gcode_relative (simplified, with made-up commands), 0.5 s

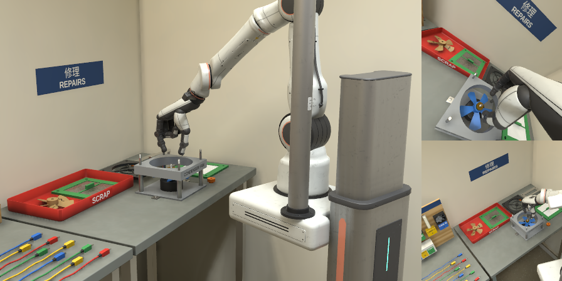R 552 116 149, 1 1 -100, 94 33 1, 31, tips 21 31 176, 21 102 178, 9 63 101, -14 57 90, -30 55 82. Base. Camera -953 1188 605, 75 -62 -23, -64 -77 0

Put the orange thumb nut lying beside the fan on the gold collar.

G91 G1 X-16.7 Y-90.8 Z8.5 A-0.3 B-0.3 C1.9 S30.3
M100 (middle) 0.3 -1.1 3.7
M100 (ring) 0.1 0.0 1.7
M100 (little) -0.4 -0.1 1.5
